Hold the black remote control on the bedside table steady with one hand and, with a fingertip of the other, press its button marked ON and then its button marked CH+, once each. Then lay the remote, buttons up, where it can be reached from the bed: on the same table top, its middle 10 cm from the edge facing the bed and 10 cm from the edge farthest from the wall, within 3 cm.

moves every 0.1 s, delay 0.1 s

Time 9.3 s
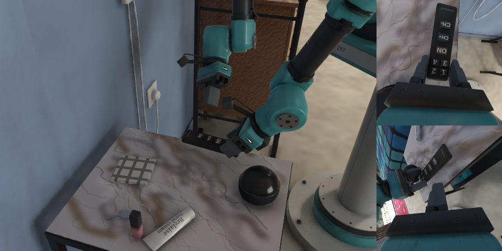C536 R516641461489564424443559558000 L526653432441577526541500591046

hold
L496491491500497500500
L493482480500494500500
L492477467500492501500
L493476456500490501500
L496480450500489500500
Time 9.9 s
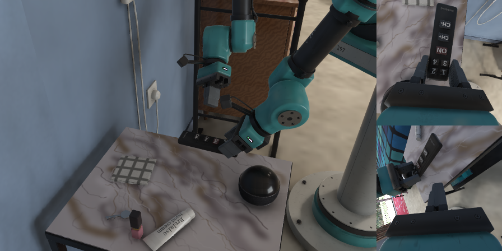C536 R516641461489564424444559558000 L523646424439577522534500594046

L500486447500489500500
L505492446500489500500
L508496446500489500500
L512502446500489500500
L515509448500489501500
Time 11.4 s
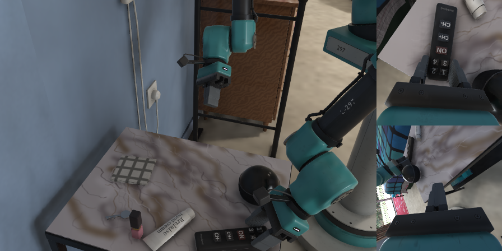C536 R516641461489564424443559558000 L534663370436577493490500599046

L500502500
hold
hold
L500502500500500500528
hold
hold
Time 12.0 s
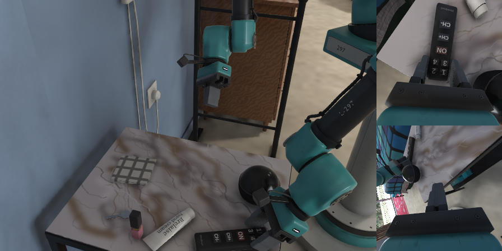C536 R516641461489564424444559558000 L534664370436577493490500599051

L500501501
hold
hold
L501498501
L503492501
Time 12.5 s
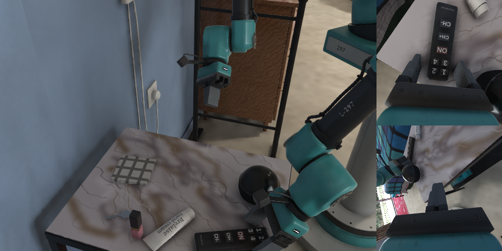C536 R516641461489564424444559558000 L534664370436577493490500599073

L508482501
L514472501
L522466502
L529463503
L531465504
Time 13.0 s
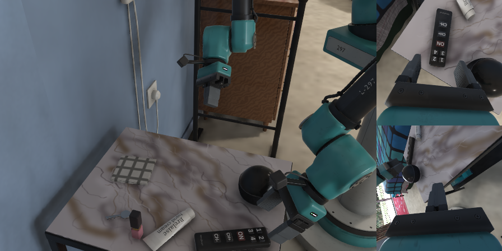C536 R516641461489564424444559558000 L543651371436576493490500599074

L528473503
L519484502
L509493501
hold
hold
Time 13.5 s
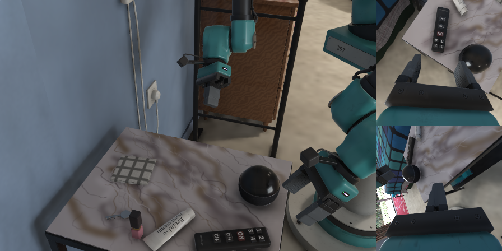C536 R516641461489564424444559558000 L553641372436577493490500599074

hold
hold
hold
hold
hold
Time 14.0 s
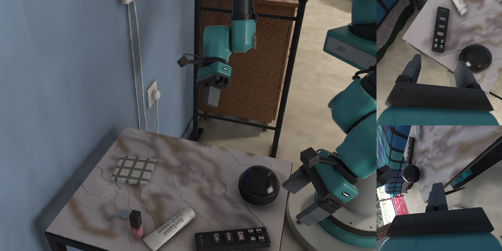C536 R516641461489564424443559558000 L553641372436577493490500599074

hold
hold
hold
hold
hold
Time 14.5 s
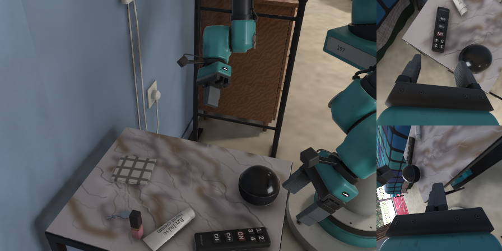C536 R516641461489564424443559558000 L553641372436577493490500599074

done
